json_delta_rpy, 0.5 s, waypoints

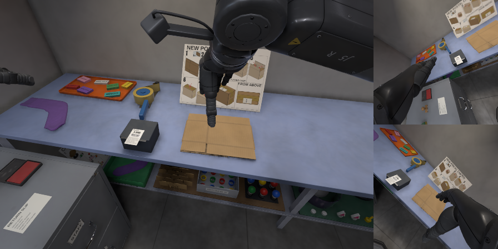R 432 -58 1138, 0 0 -100, 100 0 0, 96, tips 15 -12 123, 21 106 124, 4 106 125, -13 107 122, -28 104 102. L 348 307 1171, 0 0 -100, -100 0 0, 28, tips 57 -103 75, 26 -140 101, 5 -153 103, -18 -144 99, -39 -120 89. Base. Head -2 37. Camera 111 -1 1360, 75 -3 -66, -3 -100 0

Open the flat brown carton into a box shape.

{"right": {"position": {"x": 0.4, "y": 0.0, "z": 0.0}, "rotation": {"roll": 0.1, "pitch": -0.1, "yaw": 0.0}, "grip": 0.34, "thumb": {"thumb_x": 45.0, "thumb_y": 113.6, "thumb_z": -46.8}, "index": {"index_x": 5.2, "index_y": 38.5, "index_z": -28.2}, "middle": {"middle_x": 0.9, "middle_y": 40.7, "middle_z": -17.3}, "ring": {"ring_x": -4.5, "ring_y": 31.9, "ring_z": -17.9}, "little": {"little_x": -10.2, "little_y": 16.4, "little_z": -14.7}}, "left": {"position": {"x": 0.4, "y": 0.0, "z": 0.0}, "rotation": {"roll": 0.0, "pitch": 0.2, "yaw": 0.0}, "thumb": {"thumb_x": 0.3, "thumb_y": -0.4, "thumb_z": -0.2}, "index": {"index_x": -0.1, "index_y": -2.8, "index_z": -3.8}, "middle": {"middle_x": 0.1, "middle_y": -0.5, "middle_z": -0.6}, "ring": {"ring_x": -0.4, "ring_y": -1.2, "ring_z": -1.6}, "little": {"little_x": -0.6, "little_y": -2.3, "little_z": -3.4}}}
